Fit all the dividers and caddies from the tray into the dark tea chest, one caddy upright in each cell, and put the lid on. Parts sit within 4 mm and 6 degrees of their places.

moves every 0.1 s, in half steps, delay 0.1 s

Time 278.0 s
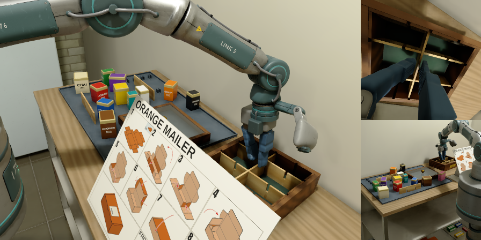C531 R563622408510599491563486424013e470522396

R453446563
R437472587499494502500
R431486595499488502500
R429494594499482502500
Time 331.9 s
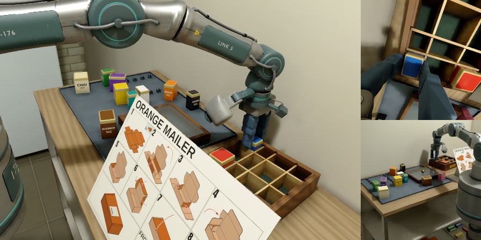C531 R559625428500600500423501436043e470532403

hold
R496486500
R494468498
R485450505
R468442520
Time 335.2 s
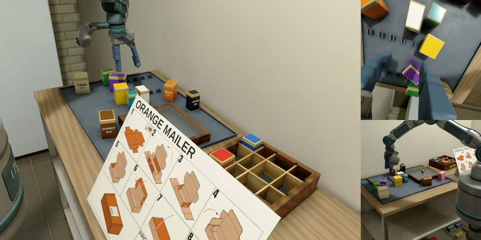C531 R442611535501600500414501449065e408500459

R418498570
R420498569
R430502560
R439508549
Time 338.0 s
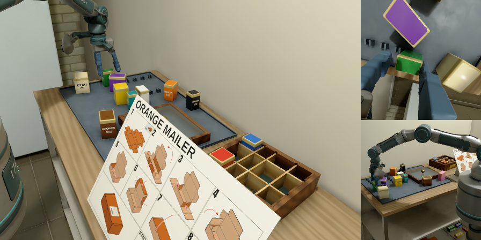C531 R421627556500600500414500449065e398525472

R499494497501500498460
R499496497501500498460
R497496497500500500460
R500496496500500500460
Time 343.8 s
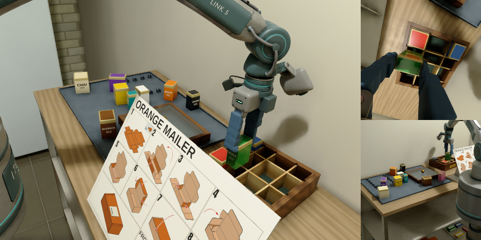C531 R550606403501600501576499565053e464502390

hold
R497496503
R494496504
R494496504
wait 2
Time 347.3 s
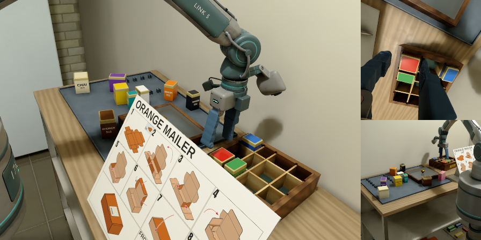C531 R537613420500600501577499564065e460499397

R426496587500508500500
R424496586500508500500
R425494584500508500500
R427494585500508500500
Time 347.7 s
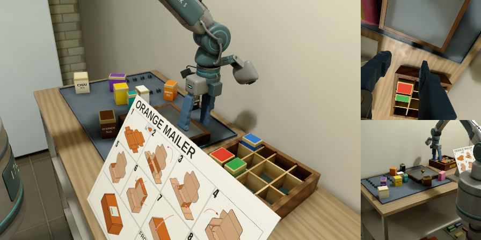C531 R523613438501600501580499559065e453492407

R427496585500510500500
R426496587500510500500
R427496585501510503500
R427496585502510501500
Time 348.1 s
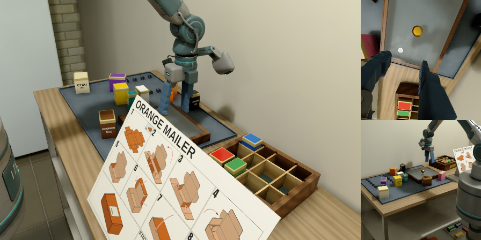C531 R508612456501600500584499554065e445488417

R427496585500510500500
R427494585500508500500
R428494583502508501500
R428496583502510501500
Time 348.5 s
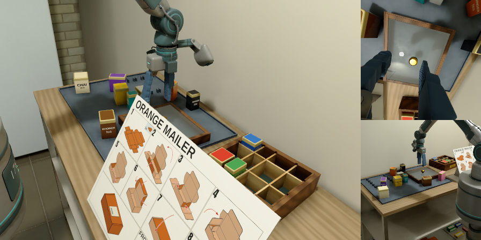C531 R493612474501600500588499548065e438487427

R428496583500510500500
R427496585500510500500
R428494583502510501500
R428496583502508501500
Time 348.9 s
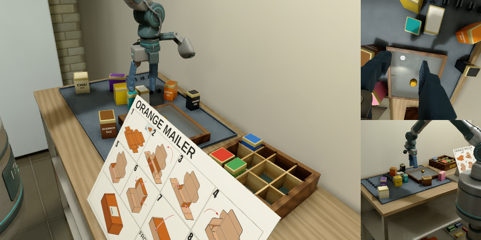C531 R479612493501600500591499541065e429488436

R428496581500506500500
R428498581500506500500
R432498578
R440502568502502501500
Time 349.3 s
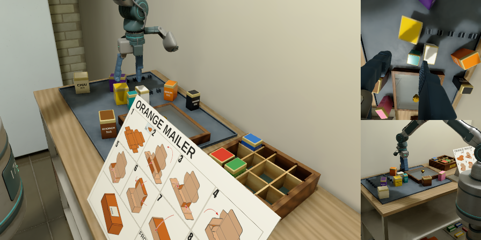C531 R464611510501600500593499536065e421491445

R449508557
R464512541
R478516523
R488512508
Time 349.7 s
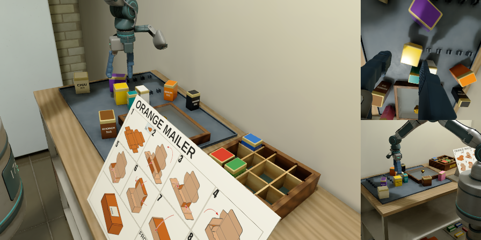C531 R455614522501600500593499536065e416496452

R496506500
hold
hold
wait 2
R500496494
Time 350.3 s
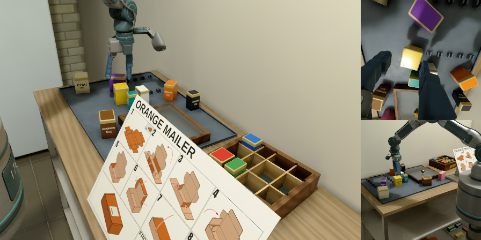C531 R454616522501600500593499536065e416498454

R503496493
hold
hold
hold
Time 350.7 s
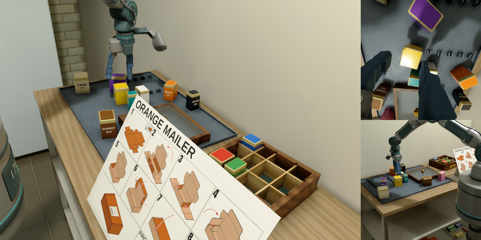C531 R455615522501600500593499536065e416497453

R499512497
R499528497
R499542497
R499542497
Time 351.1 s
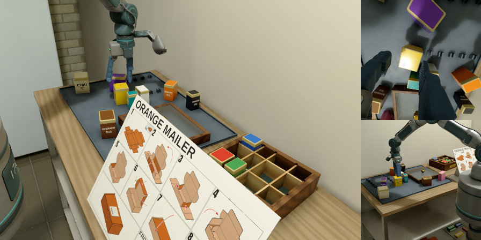C531 R455620522501600500593499536065e417499454

R498536495
R495526496
R495512496
R497502497
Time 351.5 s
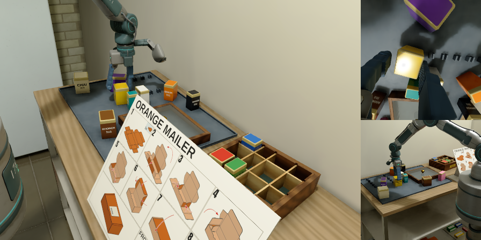C531 R454627522501600500593499536065e418504456

hold
R499496497500500500460
R499496497500500500460
R499496497500500500460
R499496497500500500460
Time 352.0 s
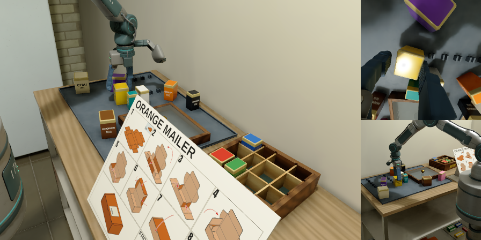C531 R454627522501600500593499536063e418504456

R499496497500500500490
R499496497500500500490
R499496497500500500490
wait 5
R499480497
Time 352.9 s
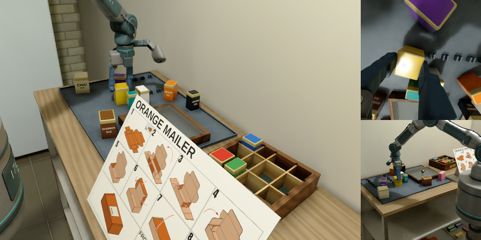C531 R454627522501600500593500536053e418504456

R499462497
R501440498
R500426496
R506408490
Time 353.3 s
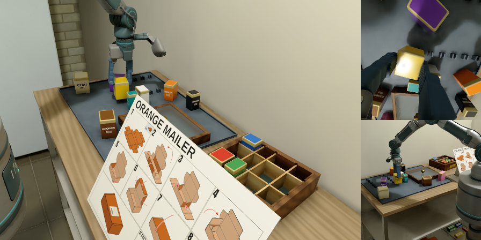C531 R454619522501600500593499536053e417500455

R515404478500500500500
R539426451
R558456426500498500500
R571482410
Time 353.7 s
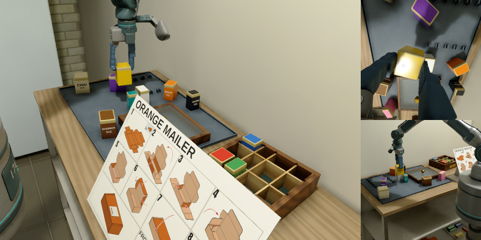C531 R460603515501600501593499536053e416489448

R574492409500496500500
R572496408500494500500
R571496410498492499500
R571496410498492499500
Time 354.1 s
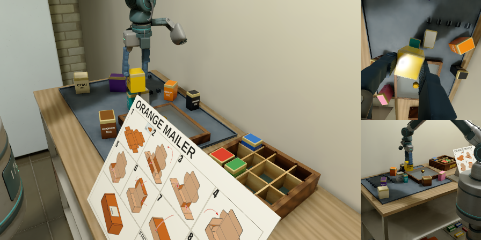C531 R475602496501600501592499539053e423483438

R573496411500492500500
R574494409500492500500
R574494409500492500500
R571496410498490499500
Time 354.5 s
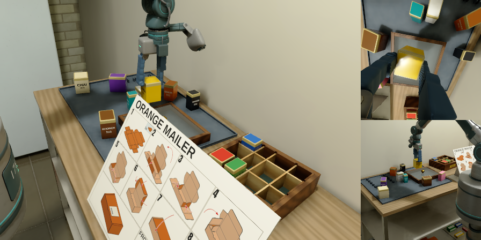C531 R492602476500600501589499546053e433481426

R571498410498490499500
R573496411498492499500
R574496409500492500500
R574496409500492500500
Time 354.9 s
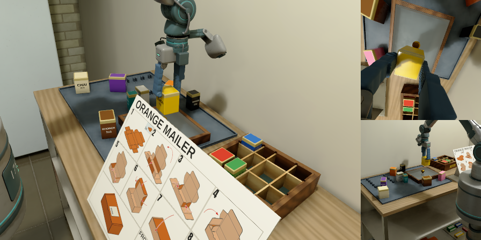C531 R505602460500600500586500551053e438482419

R572496408501492498500
R571496410501492498500
R571496410498492499500
R573496411498492499500
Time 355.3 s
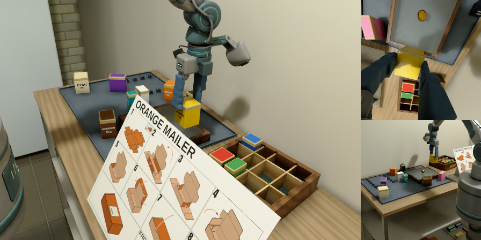C531 R520601441500600501583499556053e446484409

R572496413498492499500
R570498412500492500500
R570496412501492498500
R571496410501492498500
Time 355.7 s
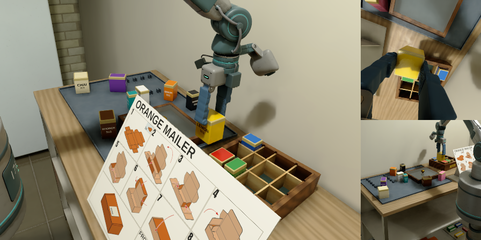C531 R535601422500600501579500561053e454490400

R570496412
R569500416498496499500
R565502420
R556506432
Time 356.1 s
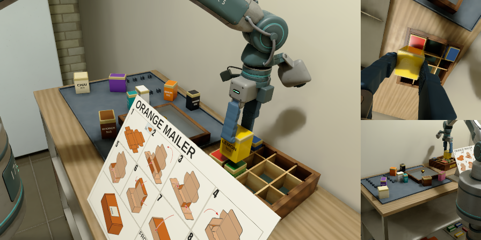C531 R550601404500600501577500564053e462499391

R544510444
R527514466
R511516483
R502510494
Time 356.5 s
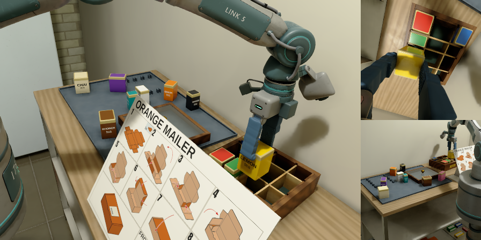C531 R558604394500600501577500564053e468509385

hold
hold
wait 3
R494496504
hold
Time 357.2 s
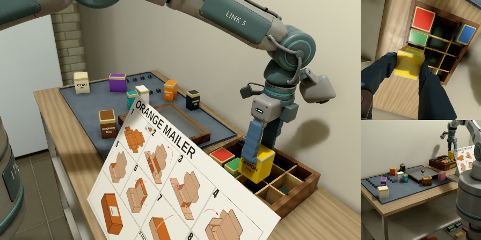C531 R558606393500600500577499564053e468511385

R494496504
hold
hold
R496502500
